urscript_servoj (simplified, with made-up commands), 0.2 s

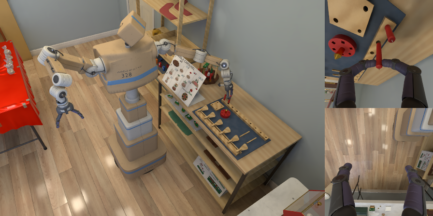R joints -6 132 1 104 -71 38 23, 288 -520 347, 0 0 -100, 0 100 0, 126, tips 0 -74 146, 0 74 147. L joints 57 60 -44 32 -61 -18 -13, 431 695 99, 32 19 -93, -51 86 0, 9, tips 0 13 129, 0 -12 130. Torso joints 568. Base. Camera 1347 -523 1417, -59 36 -72, 51 86 2
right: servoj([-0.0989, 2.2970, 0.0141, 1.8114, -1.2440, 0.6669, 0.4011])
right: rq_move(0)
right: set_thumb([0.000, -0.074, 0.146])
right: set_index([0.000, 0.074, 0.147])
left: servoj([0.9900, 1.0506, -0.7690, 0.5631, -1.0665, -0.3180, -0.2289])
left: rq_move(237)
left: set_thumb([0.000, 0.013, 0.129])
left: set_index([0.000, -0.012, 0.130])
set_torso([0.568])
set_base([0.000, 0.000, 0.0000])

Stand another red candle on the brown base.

left: servoj([0.9980, 1.0688, -0.7607, 0.5979, -1.0955, -0.3325, -0.2067])
left: rq_move(255)
left: set_thumb([0.000, 0.008, 0.127])
left: set_index([0.000, -0.003, 0.125])
set_base([0.000, 0.000, 0.0001])
